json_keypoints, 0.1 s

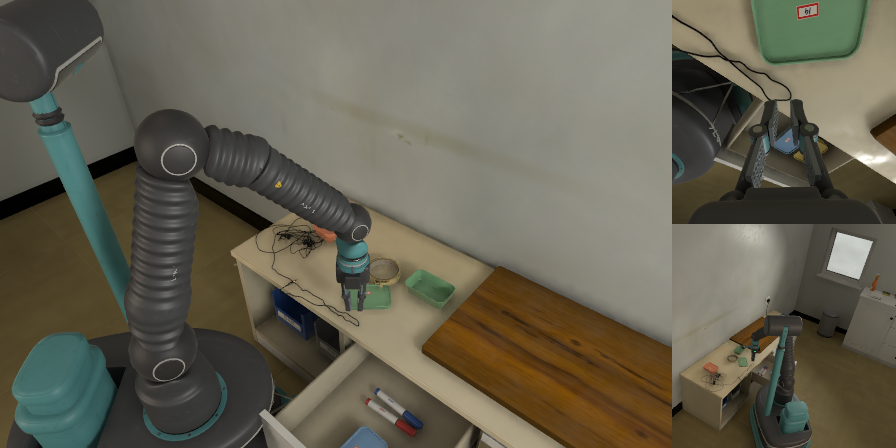R 434 165 464, 0 0 -100, 100 -9 0, 14. Camera 399 -596 1282, 0 79 -61, 100 -4 -4
{"arm": {"points": [433.9, 164.5, 584.1, 417.2, 166.4, 464.1, 451.0, 163.3, 464.1]}}

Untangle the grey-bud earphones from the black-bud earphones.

{}
